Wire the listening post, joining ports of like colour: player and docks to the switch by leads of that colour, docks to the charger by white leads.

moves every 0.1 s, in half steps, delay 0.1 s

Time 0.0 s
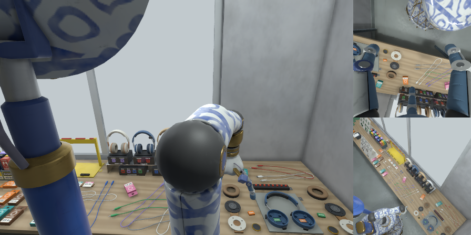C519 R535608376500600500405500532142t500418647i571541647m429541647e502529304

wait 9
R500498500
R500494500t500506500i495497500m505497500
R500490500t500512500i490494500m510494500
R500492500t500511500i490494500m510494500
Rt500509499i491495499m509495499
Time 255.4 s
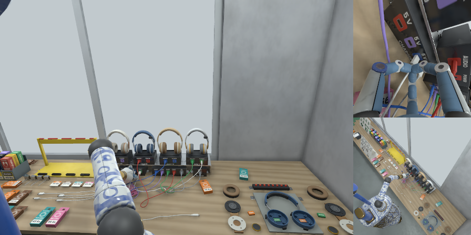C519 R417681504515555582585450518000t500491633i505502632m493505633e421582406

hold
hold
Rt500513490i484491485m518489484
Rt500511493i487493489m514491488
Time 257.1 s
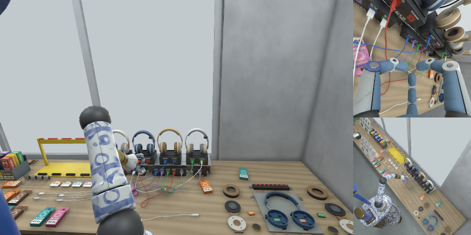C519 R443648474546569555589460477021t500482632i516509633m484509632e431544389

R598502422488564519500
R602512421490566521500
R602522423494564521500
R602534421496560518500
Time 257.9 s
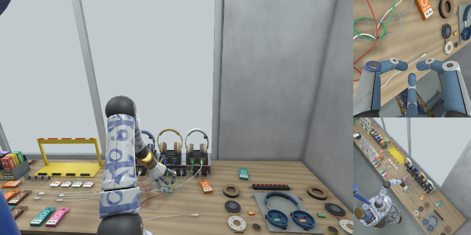C519 R483657441550587504551475418021t500482632i516509633m484509632e452538390

R570564448501518506500
R553558461
R538550475
R523536486
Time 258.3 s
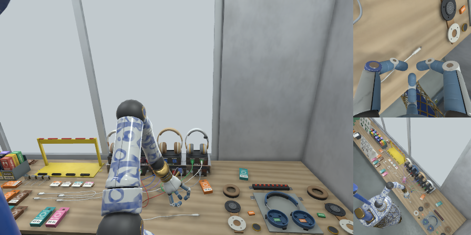C519 R498670430545589497539477411021t500482632i516509633m484509632e458543396

R510518495
hold
hold
hold
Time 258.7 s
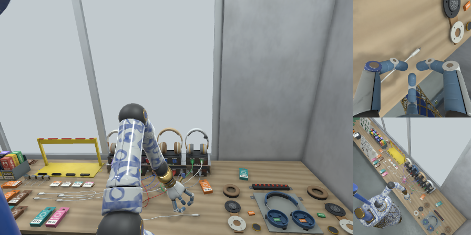C519 R501675428545589497539477411021t500482632i516509633m484509632e458546398

R516518501500498500500
R530540499500496500500
R538556499500494498500
R532556497500494498500
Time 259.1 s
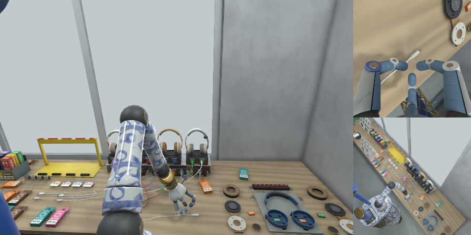C519 R504679428545589498540477411021t500482632i516509633m484509632e458550401

R522548498
R514536499
R506520501
hold
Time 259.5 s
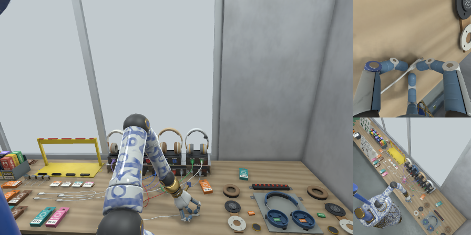C519 R509689428546589498542476412021t500482632i516509633m484509632e458559407

hold
Rt500502501i497498500m501498501
Rt500504501i495497500m503497501
hold
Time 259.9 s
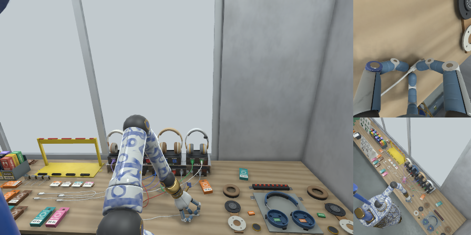C519 R509690428546589499542477412018t500484632i515509633m485509632e457560407

Rt500504501i495497500m504497501
Rt500504500m504498500
Rt500500499i498499499m502499499
Rt500501498i495497497m504497496
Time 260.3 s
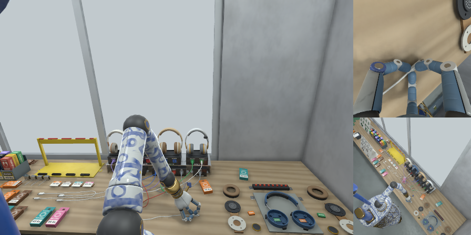C519 R509689428546589499542477412010t500489633i513507633m488507633e457560407

Rt500503497i491495494m508496494
Rt500504497i491495495m508495494
Rt500505498
R500500500t500506497i497499500m507495495
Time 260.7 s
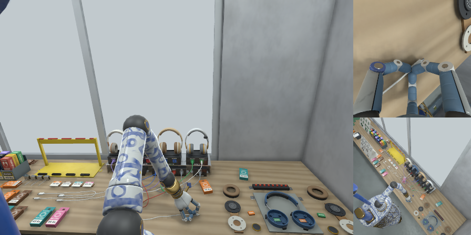C519 R509690428546589499542477412003t500489631i507503627m491506631e457560407

R500492498i499500502m507495495
R500484498i497498500
R500480500t500505497i496498499m508494495
R500478502
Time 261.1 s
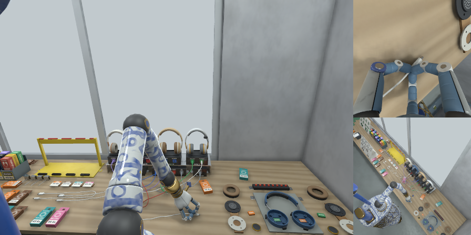C519 R509688428546589499542477412001t500490631i506503628m492506632e457559407

R500476500
R500472500t500506497
R500468498t500505498i498499500m506496496
R500468500t500504498i499500500m504496496e504472482
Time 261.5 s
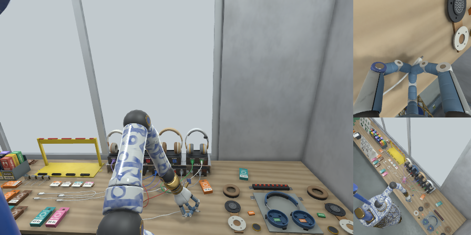C519 R509683428546589499543477413001t500490632i506503629m492506632e459554404

R498478500t500503498i500500501m504497497e501482488
Rm503497498e499494494
Rt500502499i501500501m502497498
hold
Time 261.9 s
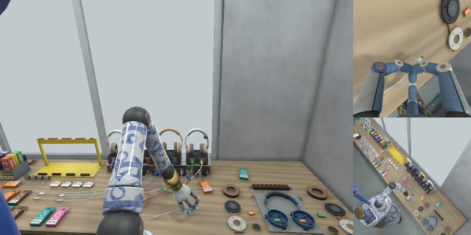C519 R509679428546589499543477413001t500491633i506503630m492506633e460550401

Ri501501501m502498498
R500496500i500500501m503497498
R501476506500496500500t500504497i497499499m505496496
R501452514500488500500t500505497i496498498m506495495
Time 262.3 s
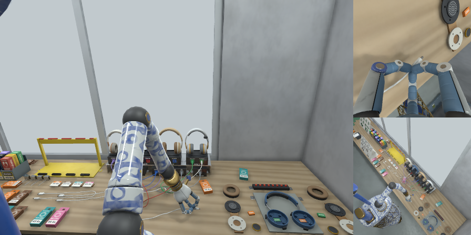C519 R509678428546589499543477413002t500490633i506504630m492506633e460550401

R501430534500474496500m507495495
R499420556501458492500
R492422575503444490500
R489430585503434490500t500506496
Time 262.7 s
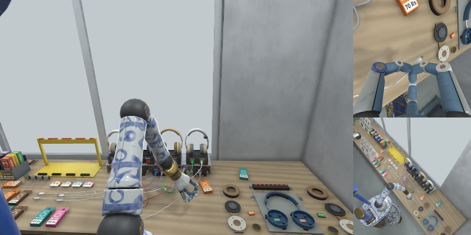C519 R508664437548587511561476424001t500491633i506503630m492506633e461541394

R483444590505430490500e478480482
R478456592507428489500e467492493
R468470597505426494500e474504504
R461484604502422498500e517510509
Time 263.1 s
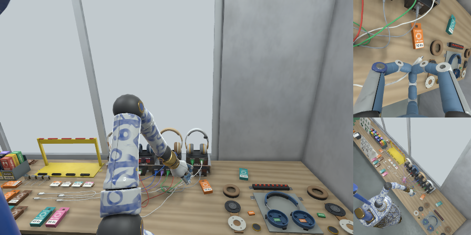C519 R504653456543582537588472462001t500491633i506503630m492506633e458536389

R453504604500422500500e567516514
R446520601502428502500e592528522
R442532599502436502500e585544533
R442542595502446502500e564560541
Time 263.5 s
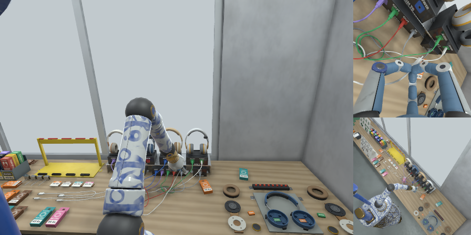C519 R494654477519582554595471511001t500491633i506503630m492506633e466540393

R453544586502466502500
R468536575502484502500
R479526560
R490516545
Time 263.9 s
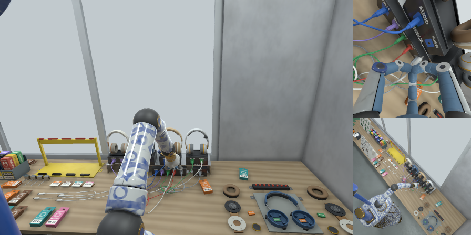C519 R485661495507581558591471531001t500491633i506503630m492506633e469552402

R498508524
R499502510500500500500
hold
hold
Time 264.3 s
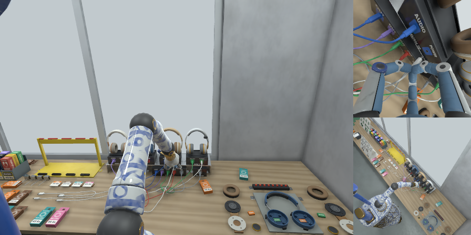C519 R485663499507581558591471531001t500491633i506503630m492506633e464558406

R497500506502500500500
R495498514504498500500
R496496518
R499496514502500500500
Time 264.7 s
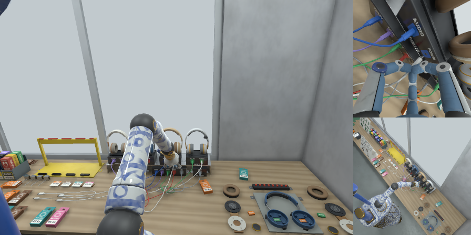C519 R484663501506581559590470531001t500491633i506503630m492506633e464558406

R501500510
R502504506502500500500
R504508506
R504506506
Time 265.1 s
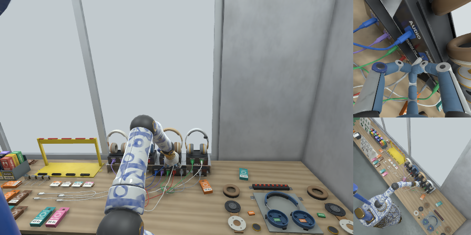C519 R484663503507580560590470530001t500491633i506503630m492506633e464560407

R502502506
R501498506
R499496506
hold
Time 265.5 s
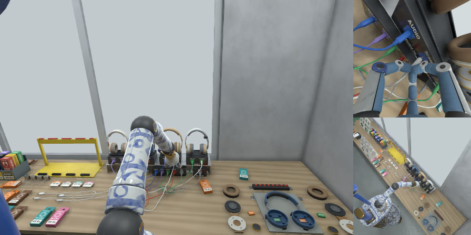C519 R485663504506580560590470530001t500491633i505503630m492506633e464561408

hold
hold
R501500506t500509493i492495494m512492490
R501500508t500515489i486491488m518488483
R501500510t500517487i483490485m521487479
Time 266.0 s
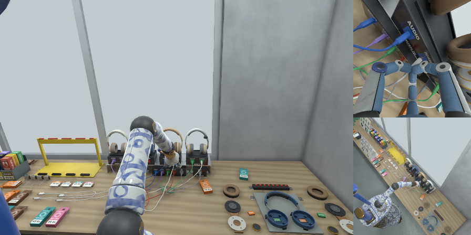C519 R485663504506580560590470530001t500491633i505503630m492506633e464561408

R501498512i484490485
R501498514t500517486
R501500516i484490485
R502502518
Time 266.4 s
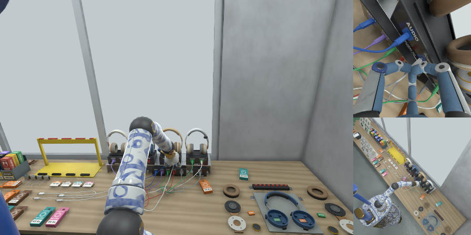C519 R484663505506580560590470531000t500491633i504503629m491506633e463562408

R502500520
hold
hold
R501500508m522487479
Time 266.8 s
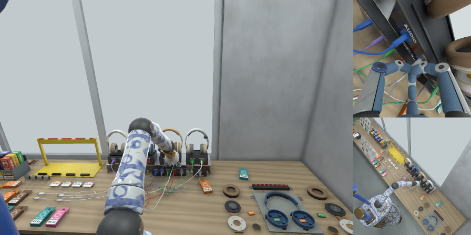C519 R485663506506580559590470531000t500491633i504503629m491505633e461563409

R500500504
R502500498
R501500494
R501500494
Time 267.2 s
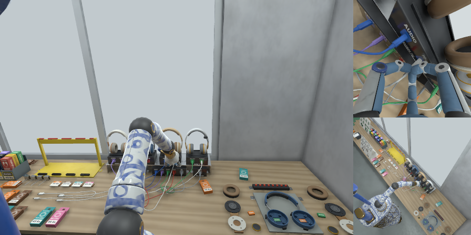C519 R485663506506580560590470530000t500491633i504503630m491506633e462563408

Rm522486478
Rt500517486i483490484
hold
hold
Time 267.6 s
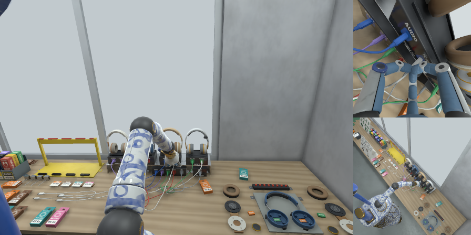C519 R485663505507580560590470530000t500491633i504503630m492506634e463562408

hold
hold
Rt500517486
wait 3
R495492488t500515488i485491485m519486480
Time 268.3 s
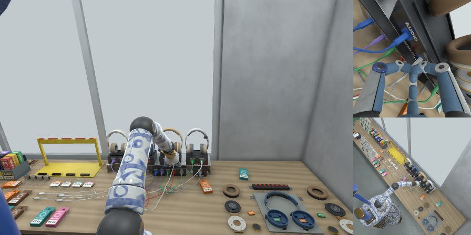C519 R485663505507580560590470530000t500492633i504503630m493507634e463562408

R486486475t500506493i495497493m509492489
R468478455t500494499i507503500m496499497
R445470442498496500500t500488501i511506501m490503500
R426466434494480501500t500490502i510506503
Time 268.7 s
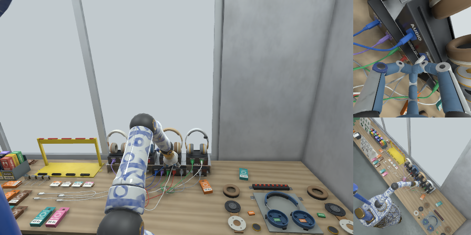C519 R482661501506580560590470530000t500492631i506503630m494505630e464556405

R412466431490462501500
R406466430488448501500
R400468432486438499500
R400470436484432497500
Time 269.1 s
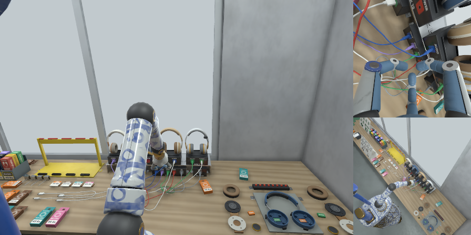C519 R464654487494582556581471552020t500482633i516509632m485509632e466544396

R403472440484430495500
R401472440484432495500
R401472442485434493500
R405474446489444493500e458484483
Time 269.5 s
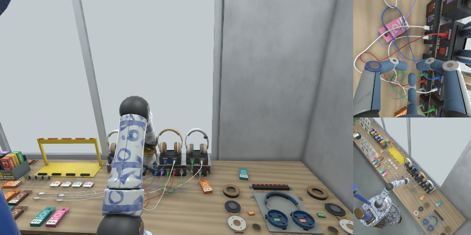C519 R442648473473588539546476585020t500482633i516509632m484509632e461538390

R416478453492456495500
R431482462494468497500
R449486472496478498500
R473492484
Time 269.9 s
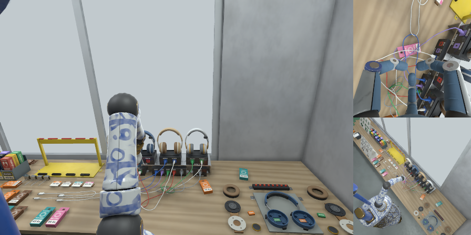C519 R423643462467591524512479597020t500482633i516509632m484509632e453534386

R490496495
hold
hold
hold
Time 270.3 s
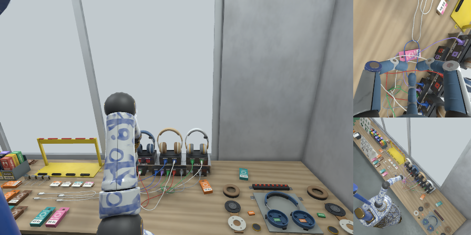C519 R421642461466591522510480597020t500482633i516509632m484509632e453534386

B500504500
B501510500
B501517500
B501524500
B502531500
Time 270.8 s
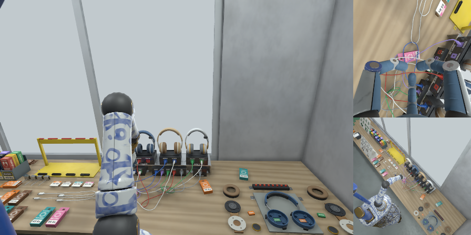C519 R418642462466591522510480597020t500482633i516509632m484509632e449534387

B503537500
B503543500
B503547500
B503551500
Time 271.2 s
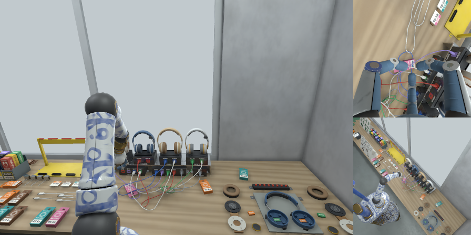C519 R403642463466591522510480597020t500482633i516509632m484509632e434534388

B503554500
R500500500 B503556499
B503557499
B504558500
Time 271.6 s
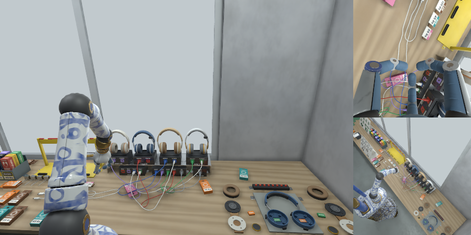C519 R381642466466591522510480597020t500482633i516509632m484509632e412534391

B504557500
B504555500
B503552500
B503549500
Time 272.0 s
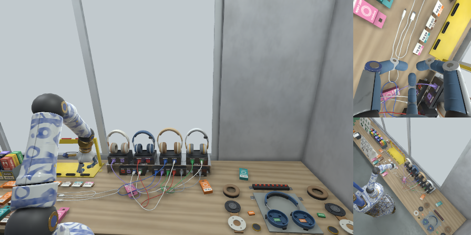C519 R357642469466591522510480597020t500482633i516509632m484509632e389534394

B502545500
B502540500
B502534500
B502527500
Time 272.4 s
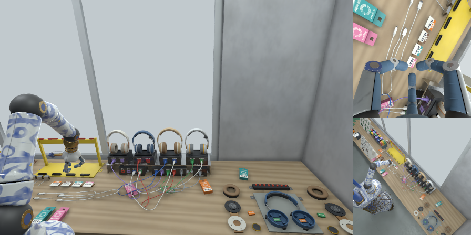C519 R338642471466591522510480597020t500482633i516509632m484509632e370534396

B502521500
B501513500
B500507500
R502500500500498500500
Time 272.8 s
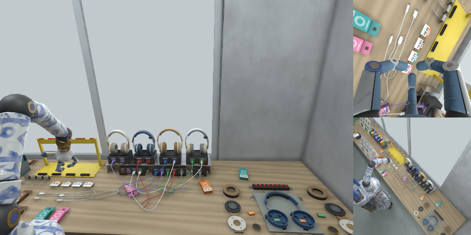C519 R329642472466591522510480597020t500482633i516509632m484509632e361534397

hold
hold
hold
hold
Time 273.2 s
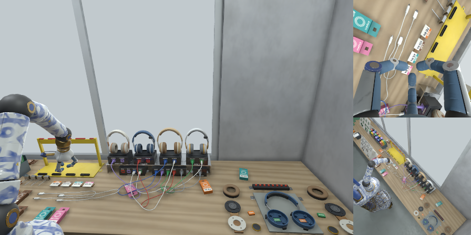C519 R329643472466591522509480598020t500482633i516509632m484509632e360534397

R492488501500498500500
R480484502500492500500
R456510500500482502500
R434550502500470502500
R418576503502456504500
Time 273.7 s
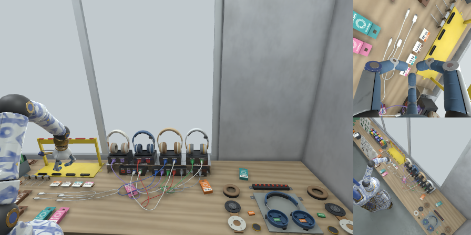C519 R324642472464591520503480598020t500482633i516509632m484509632e359535398

R412584503502446506500
R412584501502446506500
R414582501501450506500
R424576500500462504500
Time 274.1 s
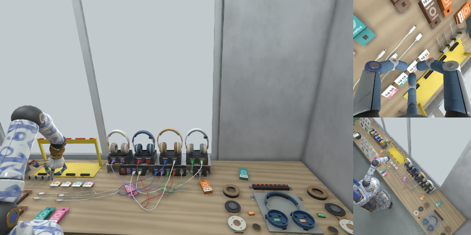C519 R304660473456590505466478592020t500482633i516509632m484509632e354555414

R442566501500474502500
R458556500
R474542500502496502500
R488524499
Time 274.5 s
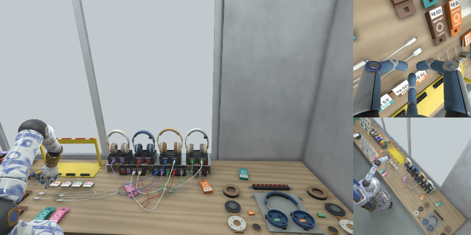C519 R294672473455589498452478585020t500482633i516509632m484509632e350565419

hold
hold
hold
R486518503
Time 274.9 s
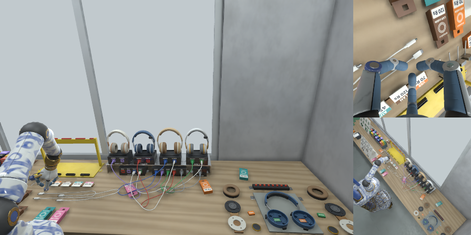C519 R292675473455589498452477585020t500482633i516509632m484509632e349567420

R470538506500502500500
R462554507
R466556505502502500500
R478548502502502500500
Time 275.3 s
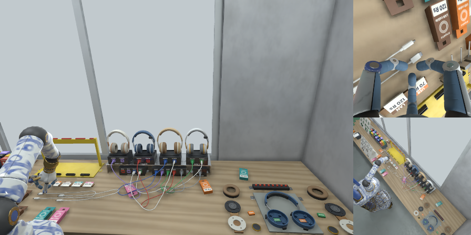C519 R286683474455589498453478585020t500482633i516509632m484509632e344577422

R488536501
R496518500
hold
Rt500498502m498500502
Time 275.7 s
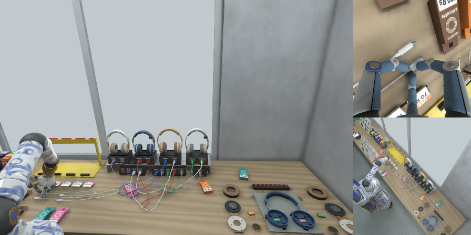C519 R284688474455589499454477586019t500483631i516509632m486509631e343580422

R500512500
Rt500501502i498499500m500499502
Rt500503502i496498500m502498502
hold
Rt500503502i496498500m502497501
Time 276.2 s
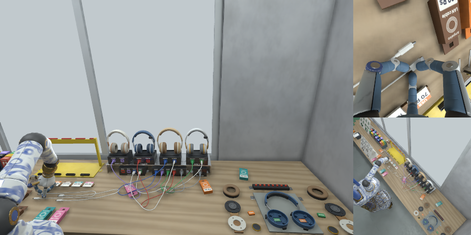C519 R284688474455589499454477586014t500486631i514508632m488509631e342580422

Rt500498502i496498500m502497501
Rt500499501i498499499m500498500
Rt500501499i495497497m503497498
Rt500505498i493496495m506496495
R498510498t500505498
